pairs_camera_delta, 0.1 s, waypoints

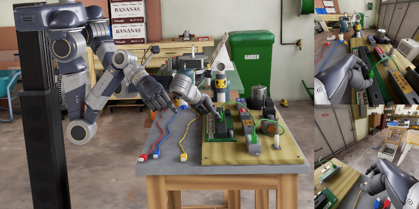R 51 13 1515, 64 72 28, 16 23 -96, 18, tips 15 24 124, 16 70 125, 6 44 74, -10 40 66, -21 39 60. L 235 43 1788, 66 73 18, -4 27 -96, 16, tips 16 -26 124, 15 -69 125, 7 -44 65, -10 -41 57, -22 -40 52. Base. Camera 556, -5 -97 -24

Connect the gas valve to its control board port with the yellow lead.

R: position x=+0 y=+0 z=+0 rotation rx=+0.2 ry=-0.1 rz=+0.1 grip=+1 thumb thumb_x=+0 thumb_y=+0 thumb_z=-1 index index_x=+0 index_y=+0 index_z=+0 middle middle_x=+1 middle_y=+0 middle_z=-1 ring ring_x=+0 ring_y=+0 ring_z=-1 little little_x=+0 little_y=+0 little_z=+0 | L: position x=-17 y=-22 z=+1 rotation rx=-0.3 ry=+0.4 rz=-0.2 grip=+2 thumb thumb_x=-1 thumb_y=+2 thumb_z=+0 index index_x=+0 index_y=-1 index_z=+0 middle middle_x=-1 middle_y=+0 middle_z=+8 ring ring_x=+0 ring_y=+1 ring_z=+5 little little_x=+1 little_y=+1 little_z=+4 | base forward=+0 left=+0 turn_left=+0.0
